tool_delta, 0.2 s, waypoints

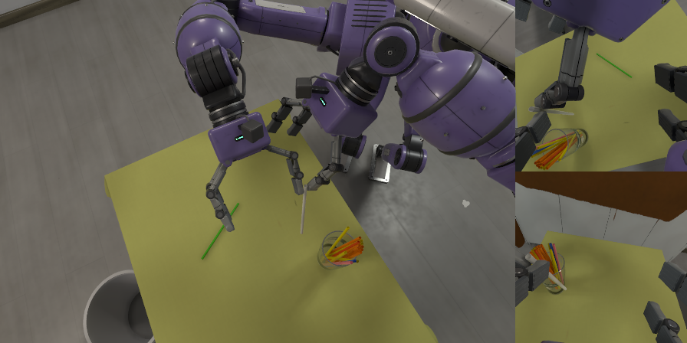R -12 524 159, 33 55 -76, -92 1 -39, 127. L 42 532 259, -52 80 -31, -34 14 93, 128. Camera 835, -5 91 40, 100 5 0

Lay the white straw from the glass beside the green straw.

R466535483490507509500 L512525532499500515500
